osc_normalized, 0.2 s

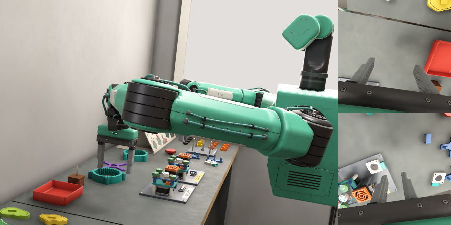R 498 -399 124, 0 1 -100, -18 -98 -1, 28. L 578 161 129, 1 0 -100, 100 0 1, 80. Base. Camera 155 1282 493, 24 -96 -15, -96 -25 10

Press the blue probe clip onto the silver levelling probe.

[0.078, -0.292, -0.031, -0.002, 0.000, -0.048, 0.49, 0.000, 0.000, 0.000, 0.000, 0.000, 0.000, -0.46, 0.000, 0.000, 0.000]
